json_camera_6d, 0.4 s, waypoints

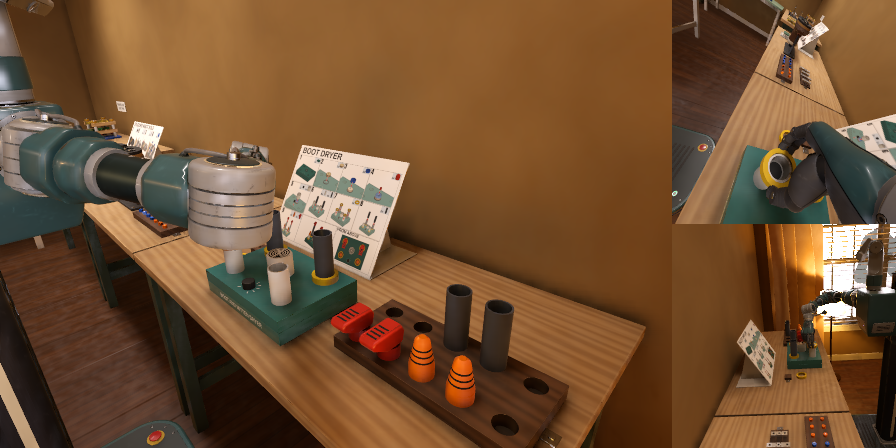R -240 33 908, -5 94 33, -45 -31 83, 52, tips 15 12 124, 24 79 125, 7 79 125, -10 42 56, -22 42 51. Base. Camera 498, -5 -93 -37
{"arm": {"position": [-0.240, 0.033, 0.908], "rotation": [-0.889, 0.107, -0.444, -0.454, -0.313, 0.834], "gripper": 0.052, "thumb": [0.015, 0.012, 0.124], "index": [0.024, 0.079, 0.125], "middle": [0.007, 0.079, 0.125], "ring": [-0.010, 0.042, 0.056], "little": [-0.022, 0.042, 0.051]}, "base": [0.000, 0.000, 0.000]}

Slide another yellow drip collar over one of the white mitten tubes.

{"arm": {"position": [-0.241, 0.040, 0.910], "rotation": [-0.890, 0.107, -0.444, -0.454, -0.314, 0.834], "gripper": 0.037, "thumb": [0.017, 0.030, 0.122], "index": [0.022, 0.070, 0.124], "middle": [0.006, 0.070, 0.123], "ring": [-0.010, 0.042, 0.057], "little": [-0.021, 0.042, 0.051]}, "base": [0.000, 0.000, 0.000]}
